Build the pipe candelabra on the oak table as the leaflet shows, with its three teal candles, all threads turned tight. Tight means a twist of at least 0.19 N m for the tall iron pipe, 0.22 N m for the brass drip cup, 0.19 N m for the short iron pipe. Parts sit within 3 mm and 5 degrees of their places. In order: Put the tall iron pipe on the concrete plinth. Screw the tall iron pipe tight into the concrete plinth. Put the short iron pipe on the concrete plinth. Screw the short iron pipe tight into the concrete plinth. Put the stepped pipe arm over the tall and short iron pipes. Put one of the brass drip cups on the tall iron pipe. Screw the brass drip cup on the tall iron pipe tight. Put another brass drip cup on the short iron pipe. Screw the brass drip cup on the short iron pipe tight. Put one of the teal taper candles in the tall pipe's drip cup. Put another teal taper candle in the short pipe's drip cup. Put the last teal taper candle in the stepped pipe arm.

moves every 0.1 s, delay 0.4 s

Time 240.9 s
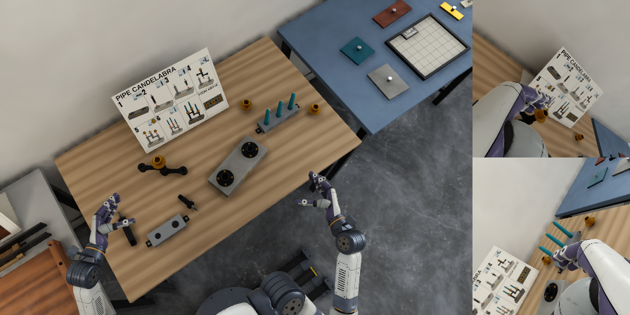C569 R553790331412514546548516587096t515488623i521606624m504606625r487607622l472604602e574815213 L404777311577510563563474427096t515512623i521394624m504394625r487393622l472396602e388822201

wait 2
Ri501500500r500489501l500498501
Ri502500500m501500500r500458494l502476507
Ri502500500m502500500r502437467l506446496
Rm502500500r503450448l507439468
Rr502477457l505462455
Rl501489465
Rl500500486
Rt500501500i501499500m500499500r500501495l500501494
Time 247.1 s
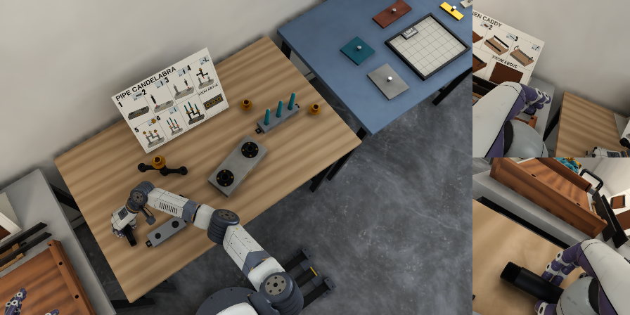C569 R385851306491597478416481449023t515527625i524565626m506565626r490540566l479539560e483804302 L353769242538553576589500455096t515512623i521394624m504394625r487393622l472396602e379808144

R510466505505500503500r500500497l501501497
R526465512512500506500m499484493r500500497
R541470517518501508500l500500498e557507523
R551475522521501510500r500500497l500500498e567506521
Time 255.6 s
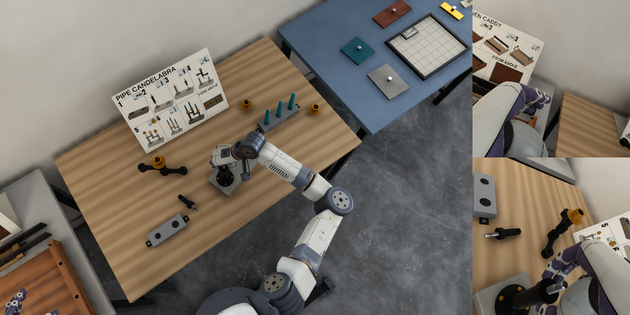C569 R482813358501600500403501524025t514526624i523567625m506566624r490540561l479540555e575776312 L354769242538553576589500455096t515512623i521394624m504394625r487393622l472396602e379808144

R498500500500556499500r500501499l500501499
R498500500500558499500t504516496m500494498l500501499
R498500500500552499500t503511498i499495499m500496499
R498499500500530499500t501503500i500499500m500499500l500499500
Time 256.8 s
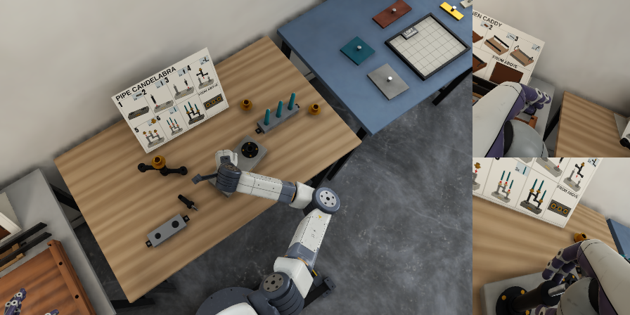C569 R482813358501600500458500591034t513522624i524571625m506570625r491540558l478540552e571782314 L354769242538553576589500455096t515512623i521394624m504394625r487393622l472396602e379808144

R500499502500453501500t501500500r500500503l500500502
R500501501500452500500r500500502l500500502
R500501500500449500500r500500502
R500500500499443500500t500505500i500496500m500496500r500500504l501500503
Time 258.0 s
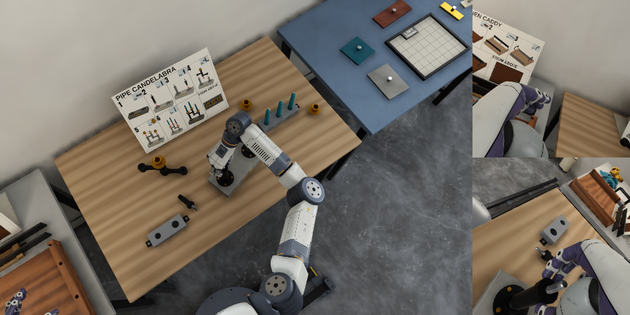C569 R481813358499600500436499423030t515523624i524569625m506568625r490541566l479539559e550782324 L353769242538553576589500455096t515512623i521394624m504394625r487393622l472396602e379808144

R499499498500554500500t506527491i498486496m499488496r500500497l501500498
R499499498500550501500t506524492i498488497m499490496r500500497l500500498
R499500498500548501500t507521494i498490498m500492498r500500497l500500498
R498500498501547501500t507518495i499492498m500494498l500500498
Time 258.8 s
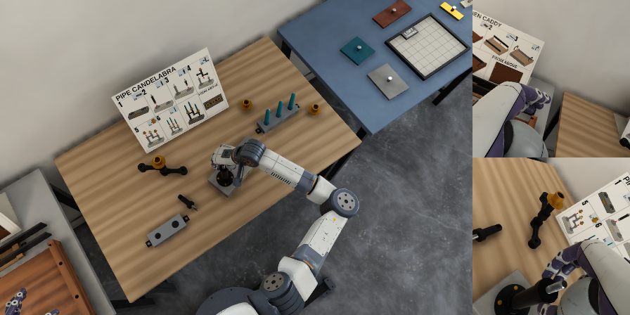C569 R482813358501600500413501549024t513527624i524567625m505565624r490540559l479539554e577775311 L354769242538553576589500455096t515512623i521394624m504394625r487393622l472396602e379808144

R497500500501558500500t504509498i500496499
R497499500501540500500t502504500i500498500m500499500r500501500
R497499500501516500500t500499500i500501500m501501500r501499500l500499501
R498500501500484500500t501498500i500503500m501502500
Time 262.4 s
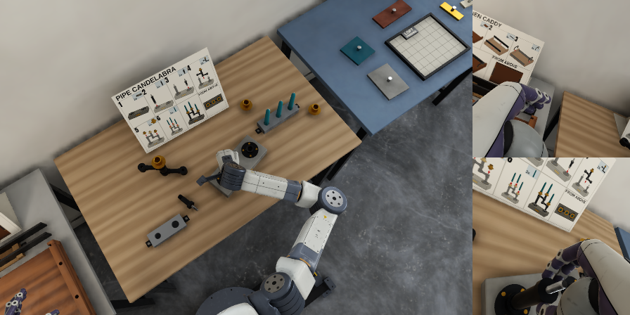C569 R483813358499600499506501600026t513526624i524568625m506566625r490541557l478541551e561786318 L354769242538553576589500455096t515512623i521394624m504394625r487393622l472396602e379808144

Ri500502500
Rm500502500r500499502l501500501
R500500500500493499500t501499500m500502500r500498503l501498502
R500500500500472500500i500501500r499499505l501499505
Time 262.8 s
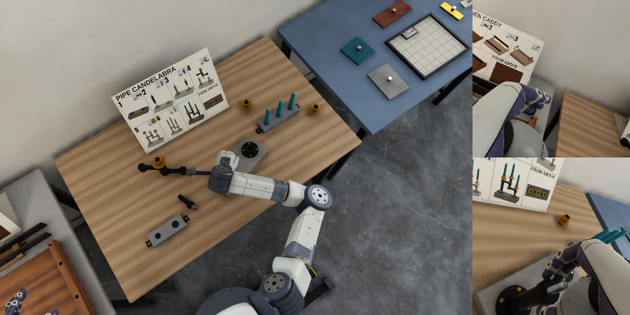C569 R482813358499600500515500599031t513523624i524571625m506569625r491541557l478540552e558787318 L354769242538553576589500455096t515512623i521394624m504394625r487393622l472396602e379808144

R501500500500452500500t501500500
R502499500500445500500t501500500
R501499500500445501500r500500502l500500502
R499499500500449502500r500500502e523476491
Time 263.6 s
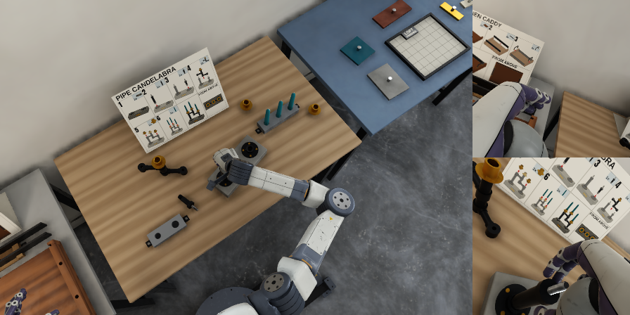C569 R482813358501600499433501574037t515521624i524573625m506572625r490540563l479539558e576775312 L354769242538553576589500455096t515512623i521394624m504394625r487393622l472396602e379808144

R500500501500449501500
R499500500500444500500t500505500i500496500m501496500
R499500500500442500500
R499500500500443500500t500505500i500496500m500495500
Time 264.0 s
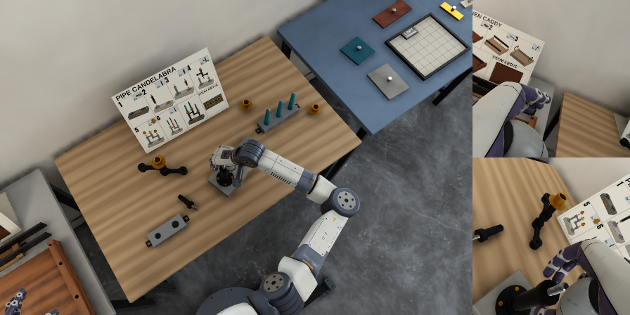C569 R482813358501600500401501516037t515521624i524573625m506572625r490540566l479539559e573776314 L354769242538553576589500455096t515512623i521394624m504394625r487393622l472396602e379808144

R500500500500463499500t500499500i500496500
R500500500500488499500t501508498i499498500m500498499r500501500
R501500499500519499500t502521494i499493498m500493497r500501498l500500498
R501500500500544499500t503531489i498488496m500488495r500500497e542497484
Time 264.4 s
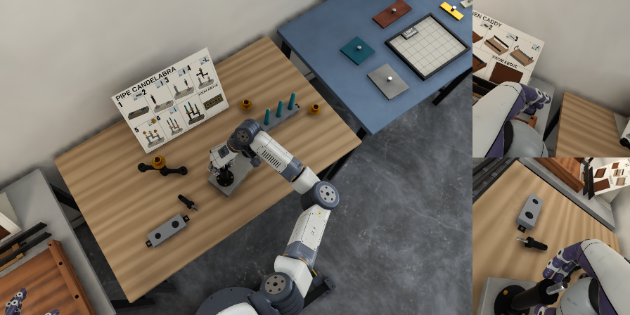C569 R482813358499600500421499439030t515524625i524569625m507569625r490540566l479539559e554781323 L354769242538553576589500455096t515512623i521394624m504394625r487393622l472396602e379808144

R501500499500557499500t504529490m499490496r500500497l501500497
R501499498500559500500i498487496m499489496r500500497
R500499498500554501500t505526491r500500497l501501498
R499499499501548501500t505524493i499488497m500490497r500500497l500500498
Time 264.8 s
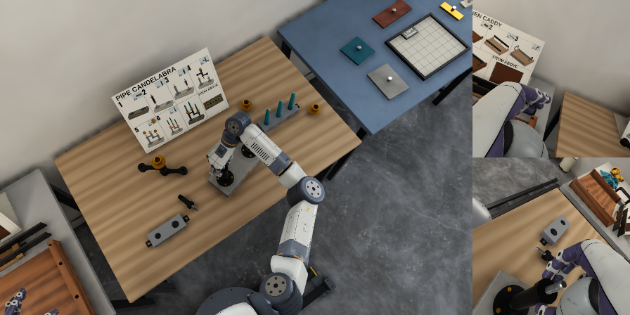C569 R482813358500600500422500438026t514526624i523568625m506566624r490540565l479539558e558781321 L353769242538553576589500455096t515512623i521394624m504394625r487393622l472396602e379808144

R499499499501546500500t505521494i499490498m500492498r500500497l500500498
R498499498500546500500t505519495i499491498m500493498l500500498
R498500498500545501500t505515496i499493498m500495498r500501497l500501498
R498500499500548501500t505512497i499495499m500496499l500501498
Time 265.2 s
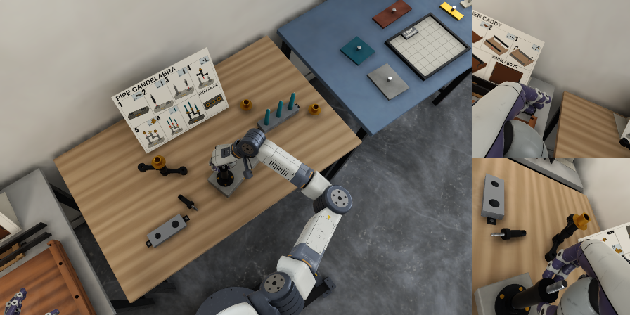C569 R482813358500600500401501514024t513527624i523568625m506565624r490540561l479540555e575775313 L354769242538553576589500455096t515512623i521394624m504394625r487393622l472396602e379808144

R498500499501552500500t505511498m500497499
R497500499501555500500t505512498m500496499r499501499l500501499
R497500500500557500500t505514496i500493498m500495498l500501499
R497499500501546500500t502507498i500497499m500497499r500501500
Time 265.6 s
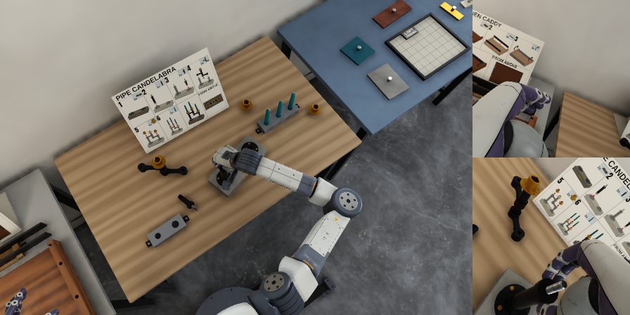C569 R483813358500600499431501573025t513526624i523568625m506566624r490541558l479540553e576775312 L354769242538553576589500455096t515512623i521394624m504394625r487393622l472396602e379808144

R497499500501522499500t500500499i500501500m500501500r501499500l500499501
R497499500501493500500t501498500i500503500m500503500l500499501
R498500500500465500500t501496500i500505500m500504500
R500500500500449500500t501497500i500503500m500503500
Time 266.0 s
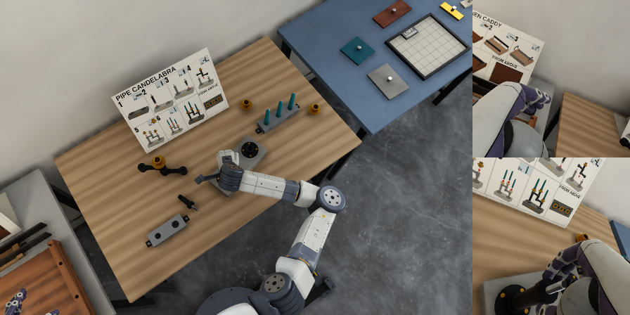C569 R483813358499600499504501600026t513526624i524567625m506565624r490542556l478541551e560785318 L354769242538553576589500455096t515512623i521394624m504394625r487393622l472396602e379808144

R501499500500445500500
R501499500500447501500t501499500m500502500r499500503l500500502
R500499500500451501500i500501500r500499504e520479492
R499499501500454502500m500502500r499500506l501499505
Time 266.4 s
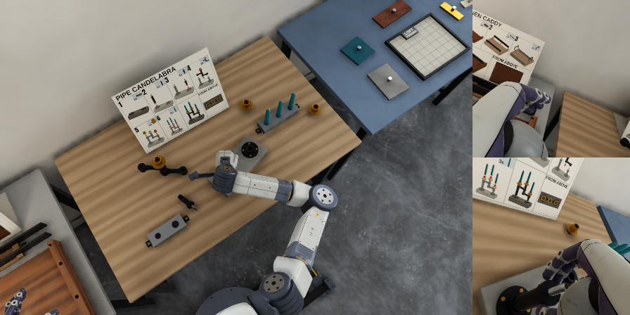C569 R482814358501600499481501598033t513522624i524571625m506569624r491541557l478540552e569781315 L353769242538553576589500455096t515512623i521394624m504394625r487393622l472396602e379808144

R500499501500455501500m500501501r500500505l501500503
R500499501500455501500r500500503l500500503
R500500501500453501500t501500500r500500502l500500502
R500501501500448501500r500500502
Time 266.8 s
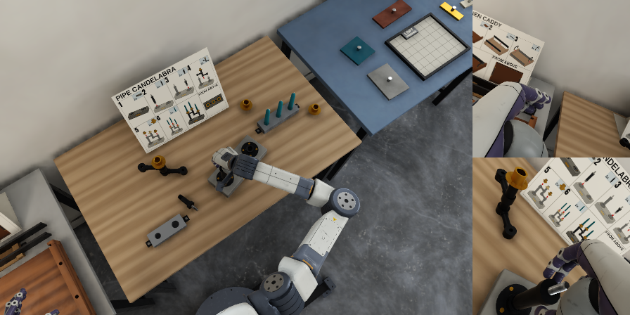C569 R482813358501600499414501551036t514521624i523572625m506572625r490540561l478540555e577773312 L353769242538553576589500455096t515512623i521394624m504394625r487393622l472396602e379808144

R499500500500443500500t501504501i500496501m500495500l501499502
R499500500500442500500
R499500500500446500500t500504500i500495500m500495500r500500501
R500500500500468499500i500498499m500498499
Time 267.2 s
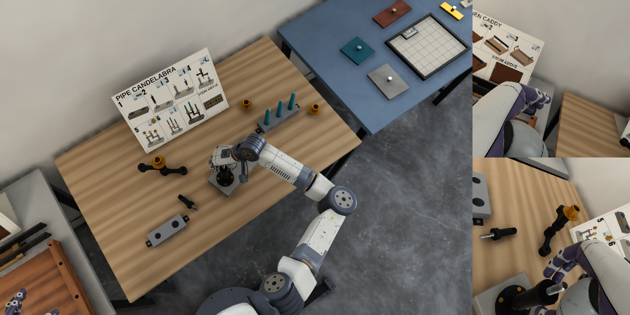C569 R482813358500600500400500493037t515521624i523573625m506573625r490540564l478540558e569778316 L354769242538553576589500455096t515512623i521394624m504394625r487393622l472396602e379808144

R500500499500495499500t500510498i500495499m500496499r500500499l500500499
R501500499500525499500t501518495i499492498m500493497r500500497l500500497
R502500500500547499500t503526492i499488497m500490496e544495483
R501500499500557499500r500500497l501500497
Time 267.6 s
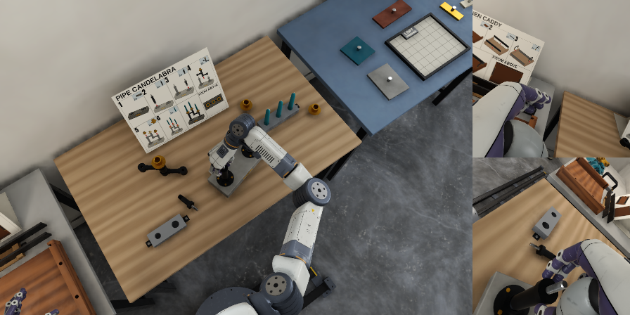C569 R481813358499600500434499425029t515524625i524569626m506567625r490540566l479539560e551781324 L353769242538553576589500455096t515512623i521394624m504394625r487393622l472396602e379808144

R500499499500558500500t505522494r500500497l501501497
R500499498500553501500t505520494m500492497r500500497
R500499498501548501500t505518495i498491498m500493498r500500497l500500498
R499500498501546500500t505514496i498493498m500495498r500500497l500500498
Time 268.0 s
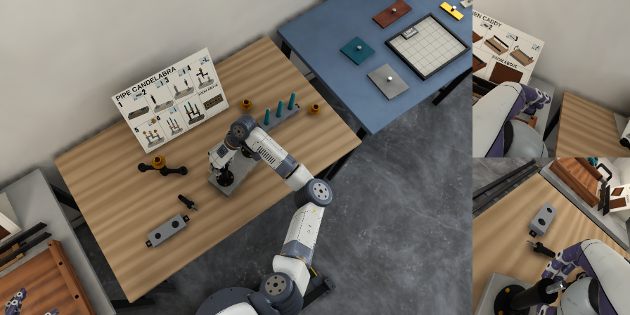C569 R482813358500600500409500459024t513527624i524567625m506565624r490540563l479539557e565779318 L354769242538553576589500455096t515512623i521394624m504394625r487393622l472396602e379808144

R498500498500546500500t505512497l500500498
R498499498500546501500t505510498i499494499m500496499r500501498l500501498
R498500498500548500500t506512498
R498500498501552500500t506514497m500495499r499501499l500501499
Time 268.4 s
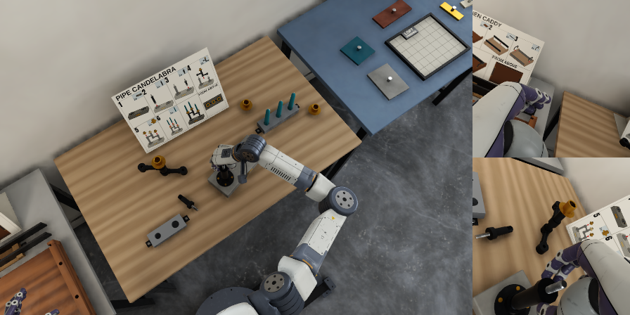C569 R482813358501600500406501534025t513526624i524567625m506565625r491540560l479540554e577773312 L354769242538553576589500455096t515512623i521394624m504394625r487393622l472396602e379808144

R497500499501556500500t505513497r499501499l500501499
R497500499501557500500t505511498m500496499
R496499500501541500500t502505499i500498499m500499499
R496499500t500499500i500501500m500501500r501499501l500499501
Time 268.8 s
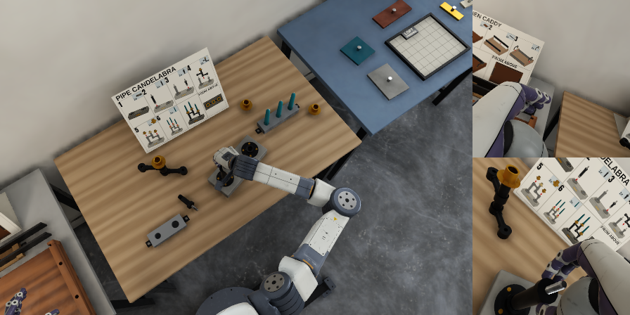C569 R483813358500600499458501591026t514526624i524567626m506565625r490541557l479541552e573777314 L354769242538553576589500455096t515512623i521394624m504394625r487393622l472396602e379808144

R497500500500487499500t501498500i500503500m500503500
R498500500500461499500t501496500i500505500m500504500
R500500500500447500500t501496500i500505500m500505500r500500502l500500502
R501499500500444501500r499501504
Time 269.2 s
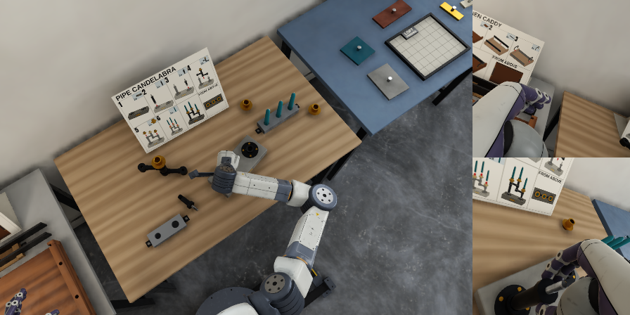C569 R482813358499600500514500599028t513524624i524567625m506567625r490541557l478541551e559786319 L353769242538553576589500455096t515512623i521394624m504394625r487393622l472396602e379808144

R501498500501458501500t501499500r499500504l501499505e526474490
R500498501501481502500t501501500r500499504l500499503
Rr500499503l500500503
Rl500500502
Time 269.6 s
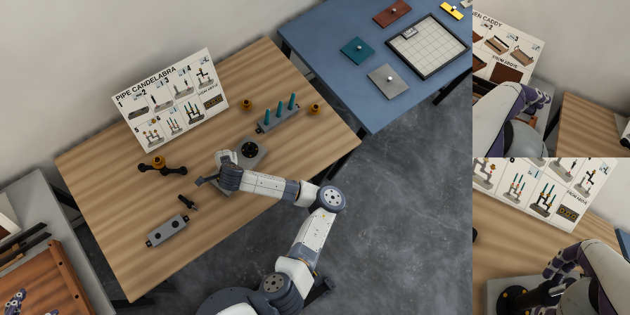C569 R482814358501600499457501590036t514520624i524572625m506571625r491540559l478540553e573777313 L353769242538553576589500455096t515512623i521394624m504394625r487393622l472396602e379808144

R501500500500500500500r500500502
R501500500500488500500l500500502
R500501500500470500500
R500501500500459500500r500501501l501500501
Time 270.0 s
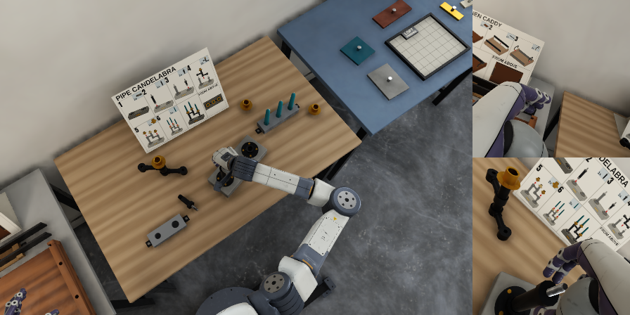C569 R482813358500600500434500575037t515521624i524573625m506573625r490539563l478540557e576773312 L353769242538553576589500455096t515512623i521394624m504394625r487393622l472396602e379808144

R500500501500456500500l501499501
R500499501500455500500
R500499501500453500500
R500500500500447500500
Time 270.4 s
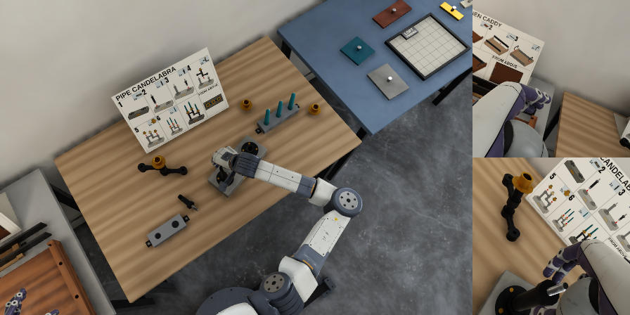C569 R482814358500600500412500547037t515521624i524573625m506573625r490540565l478540559e577772312 L354769242538553576589500455096t515512623i521394624m504394625r487393622l472396602e379808144

R499501500500442500500t500505500i500495500m500495500e455512522
R499501500500441500500
R499499500500451500500t500505500i500495500m500495500
R499499499500474499500t500504499m500499499
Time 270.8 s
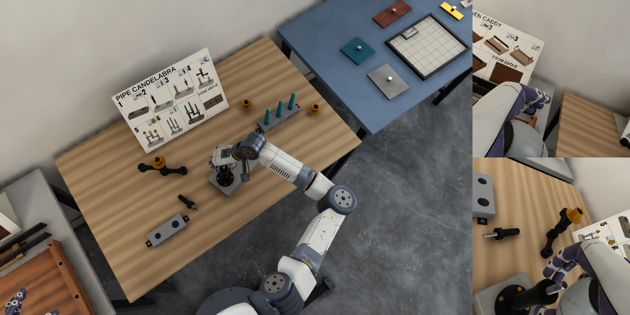C569 R482813358500600500401500488037t515521624i524573625m506573625r490540566l479539560e568777317 L354769242538553576589500455096t515512623i521394624m504394625r487393622l472396602e379808144

R500500499500504498500t501516496i499493498m500494498r500500498l500500498
R501501499500533499500t502527491i498488496m500490496r500500497
R501501499500552500500l501500497e548494481
R501500499500558500500t504526492i498488497m500491497r500500497
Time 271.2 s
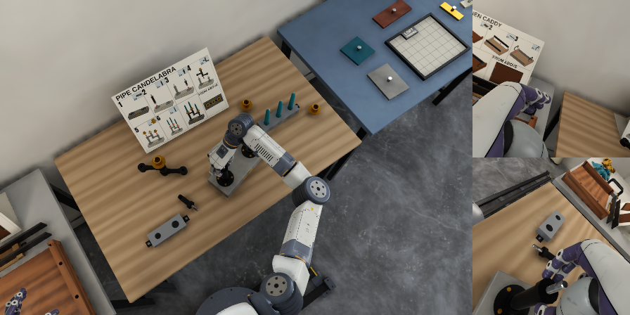C569 R482813358498600500436499424029t515524625i524569626m506567625r490540566l479539560e551779324 L353769242538553576589500455096t515512623i521394624m504394625r487393622l472396602e379808144

R500500499500557500500t505524493r500500497l501501497
R499500499500552500500t505522493i498489497m500491497
R499500498500548501500t505519495i499491498m500493498r500500497l500500498
R499500498500546501500t505515496i499493498m500496498l500500498
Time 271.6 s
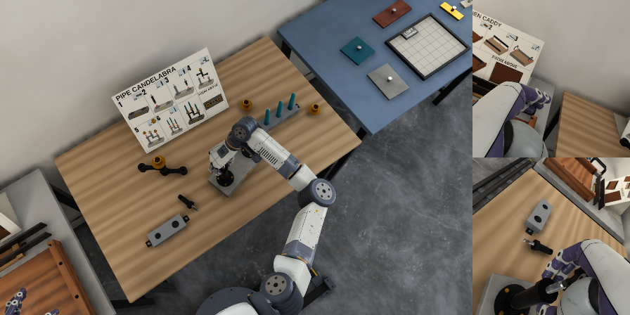C569 R482814358500600500406500465025t513527624i524567625m506565624r490540563l479539557e567777318 L354769242538553576589500455096t515512623i521394624m504394625r487393622l472396602e379808144

R498500498500544500500t505513497i499494499m500496499r499501497l500500498
R498500498501545500500t505511498i499495499m500497499l500501498
R497500499501548500500l500501498
R497500499500552500500r500501499
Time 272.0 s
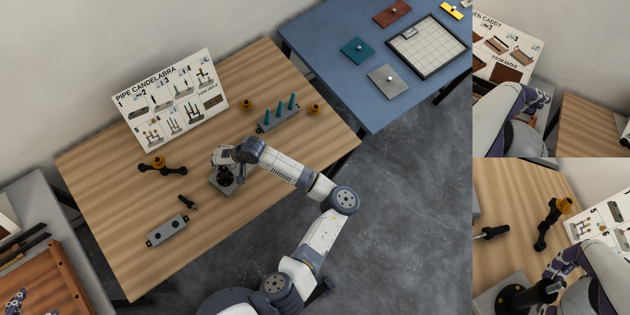C569 R482813358500600500408501538025t513526624i524567625m506565624r491540560l479539554e577771312 L354769242538553576589500455096t515512623i521394624m504394625r487393622l472396602e379808144

R497500499500556500500r500501499l500501499
R497500500501556500500t504509498i499496499m500497499
R497500500502537500500t501503500i500498500m500499500
R497500500501512500500t500499500i500501500m500501500r500499501l500499501
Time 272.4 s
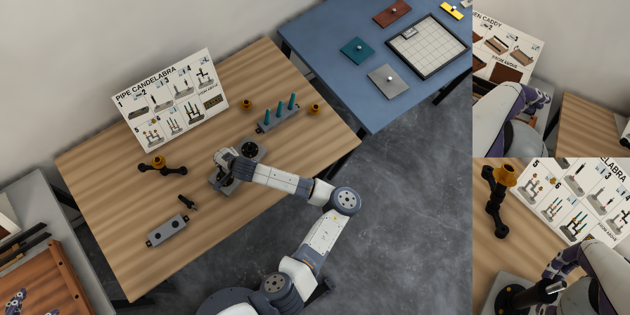C569 R483814358500600499453501588026t514525624i524567625m506566624r490541557l479541552e572776315 L354769242538553576589500455096t515512623i521394624m504394625r487393622l472396602e379808144

R498500501500482500500t500497500i500503500m500503500
R499500500500457500500t501496500i500506500m500504500
R501499499501445500500i500505500
R501499499501443500500t500498500
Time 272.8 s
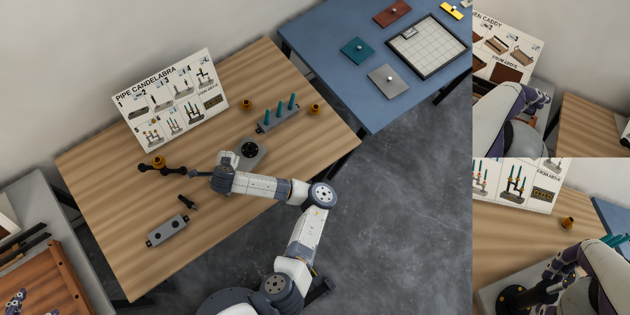C569 R482814358500600500514500599027t513525625i524567625m506567625r490542557l478541551e560783319 L353769242538553576589500455096t515512623i521394624m504394625r487393622l472396602e379808144

R500499501500448501500t500499500m500501500r500500503l501499502e525475489
R500499502500453502500m500501500r500500504l501499504
R500499501501456502500t501500500m500501500r500499504l500499503
R500499500501456501500r500498503l500500502
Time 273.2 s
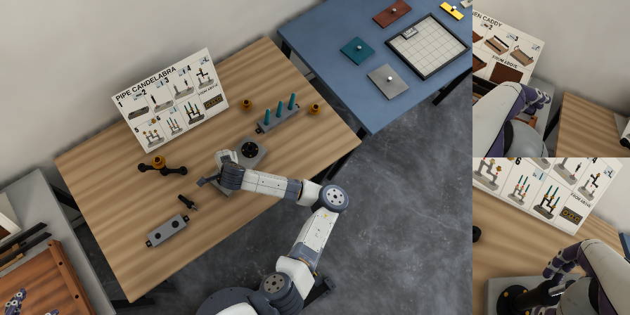C569 R482814358501600499453501589036t514521625i524573625m506571625r490541558l478540552e574775314 L354769242538553576589500455096t515512623i521394624m504394625r487393622l472396602e379808144

R500499501500455501500m500501500r500499503l500500502
R500500501500464501500
R499500500500483501500l501500502
R500499500500495500500r500501501
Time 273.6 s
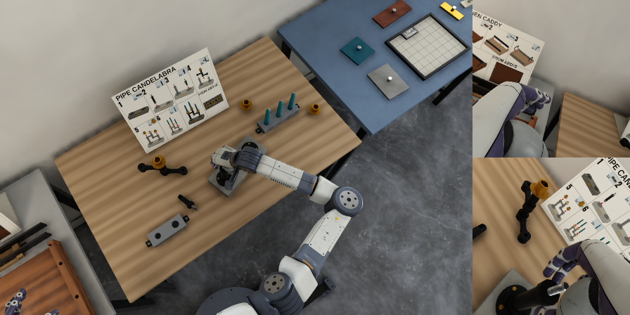C569 R482814358501600500405500530037t515520625i524573625m506572625r490539562l478539556e576771313 L353769242538553576589500455096t515512623i521394624m504394625r487393622l472396602e379808144

Rr500501501l500500502
Rr500501501
R500501500500488500500r500500501l500500501
R500501501500465499500r500500501
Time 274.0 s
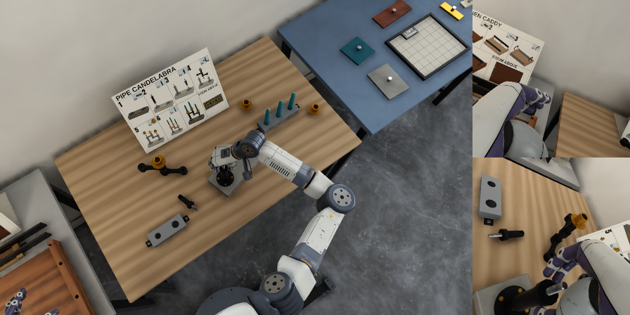C569 R482814358499600500400499498038t515520625i524573625m506573625r490539564l479539558e572774315 L353769242538553576589500455096t515512623i521394624m504394625r487393622l472396602e379808144

R499501501500448499500t500506500i500495500m500496500
R498501500500442500500
R499500499500453500500t500506500i500495500m500496501
R500499499500477499500t500501499i500499500m500501500
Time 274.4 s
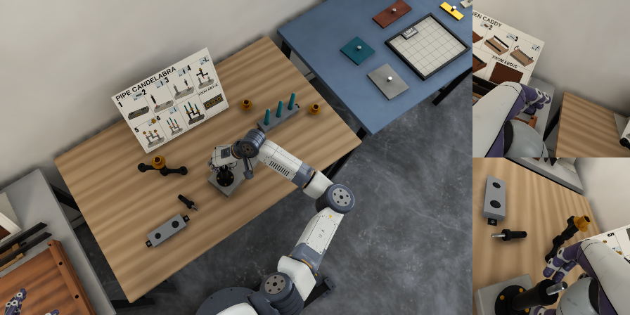C569 R482813358500600500401500484038t515520625i524573625m506573625r490540566l478539559e567776318 L354769242538553576589500455096t515512623i521394624m504394625r487393622l472396602e379808144

R500499499500507499500t501512497i499495499m500496499r500500499l500500499
R501500500500536499500t502523493i499490497m500491496r500500497l501500497e533496488
R501500500500553500500t503529490i498487496m500488495
R501499499500558500500t504525492m500492497r500500497l501501497
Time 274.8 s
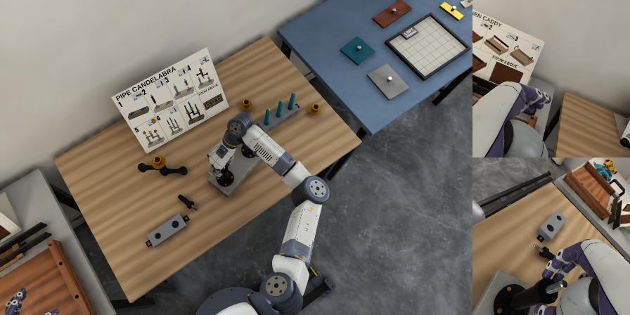C569 R482814358499600500436500423029t515524625i524569626m506569626r490540566l479539559e551779324 L353769242538553576589500455096t515512623i521394624m504394625r487393622l472396602e379808144

R500499498500557501500i498487496m500491497r500500497l501500498
R499499498500551501500t505523493m500492498r500500497l500500498
R499499498500547501500t506520494i498489497m500493498r500500497l500500498
R498499498500545501500t506518495i498491498m499494498r500500497l500500498
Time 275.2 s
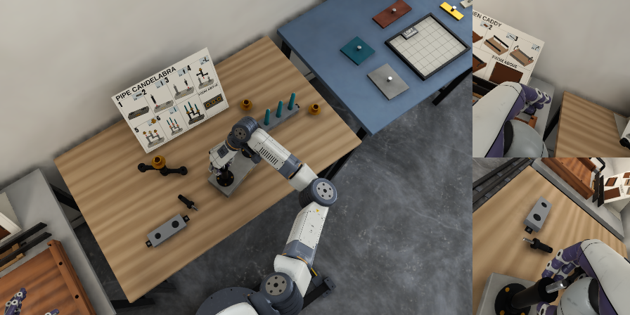C569 R482814359501600500402501478024t513528624i524568625m506566624r490540563l479539556e567776318 L354769242538553576589500455096t515512623i521394624m504394625r487393622l472396602e379808144

R498499498501544501500t506516496i499493498m499495498l500501498
R498499499501546500500t506514497m500497499r500501498l500501498
R497500499500549500500t506513497i499493498
R497499499500553500500l500501499
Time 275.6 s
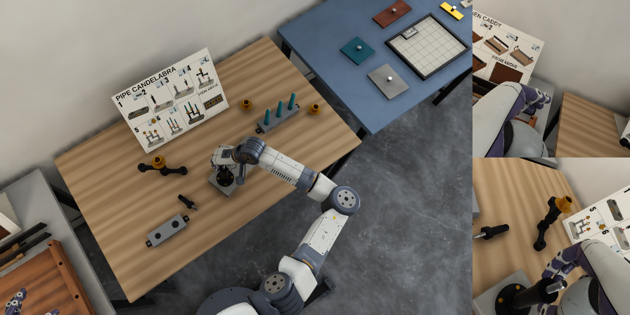C569 R482814358501600499408501540025t513527624i524568625m506566624r490540560l479540554e577771312 L354769242538553576589500455096t515512623i521394624m504394625r487393622l472396602e379808144

R497499500501556500500i499493499r499501499l500501499
R497499500501554500500t504510498i499495499m500498499
R497499500501535500500t501504500i500498500m500499500r500501500
R497499501501509500500t500499500i500501500m500501500r501499501l500499501
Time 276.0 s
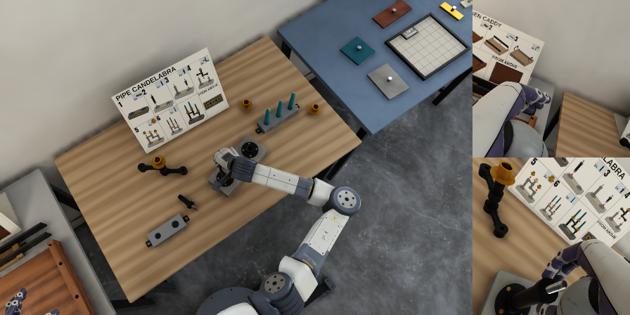C569 R483814358500600499455501589026t513526624i524568625m506566624r491541558l479541552e572776315 L354769242538553576589500455096t515512623i521394624m504394625r487393622l472396602e379808144

R498499501501479500500t501497500i500503500m500503500
R499500500500455500500t502497500i500505500m500504500
R500500499500445500500i500502500
R501499500500444500500e536471485
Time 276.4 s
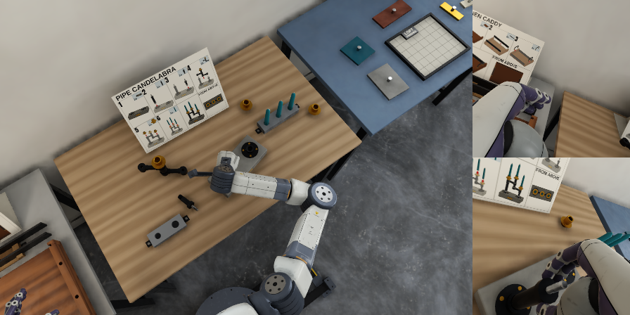C569 R482814358500600500514500599027t512525625i524568625m506567625r490541557l478542551e560783319 L353769242538553576589500455096t515512623i521394624m504394625r487393622l472396602e379808144

R501499501500448501500t500498500i500500499m500501500r500500502l500500502
R500499501500454501500t501499499i500501500m500501500r499500504l501499504
R500500500500456501500r499499504l500499503
R500499501500456501500t501500500i500501501m500501501r499501504
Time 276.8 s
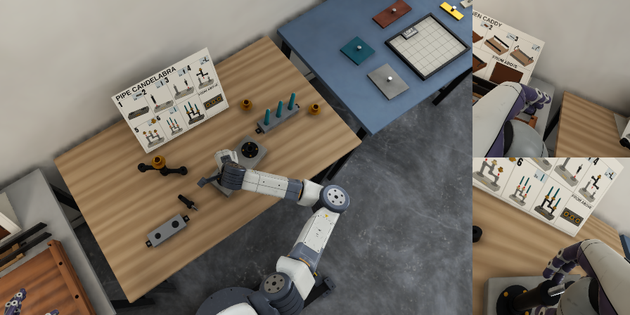C569 R482814358501600499443501582034t514522625i524571625m506571625r491540558l478541552e575774314 L354769242538553576589500455096t515512623i521394624m504394625r487393622l472396602e379808144

R500499501500457501500r500501503l500500502
R500500501500452501500r500501503
R499501500500446501500
R499500500500443500500t501512500i500489500m500489500r500499502l501500503
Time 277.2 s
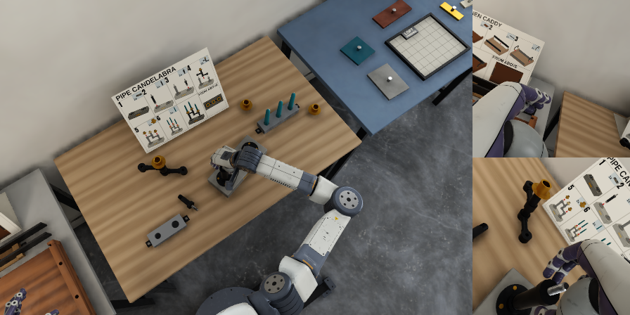C569 R482814358501600500404501529036t514521624i524572625m506572625r490540562l478540556e576771313 L353769242538553576589500455096t515512623i521394624m504394625r487393622l472396602e379808144

R499500500500441500500t501508499i500495499m500496499r500500501l501500502e447507524
R499500500500453499500t500504500i500495500m500496500r500500501
R500500500500476499500t500509498i499494498m500496498
Rt501521494i498488497m500489496r500500497l500500498
